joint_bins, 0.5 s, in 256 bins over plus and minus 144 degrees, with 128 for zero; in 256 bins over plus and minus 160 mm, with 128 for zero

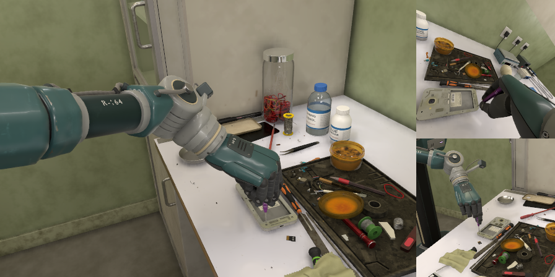R joints 99 62 -116 101 42 -62 95, 611 -339 62, 16 -1 -99, 81 -58 13, 0, tips 15 41 124, 16 60 125, 7 45 62, -10 43 56, -22 42 50. Torso joints 588. Camera 398 -757 447, 26 83 -49, 94 -33 -8

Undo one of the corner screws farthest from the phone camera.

125 113 132 113 142 100 157 1 129 132 127 129 124 127 128 128 129 128 128 128 128 128 129 122
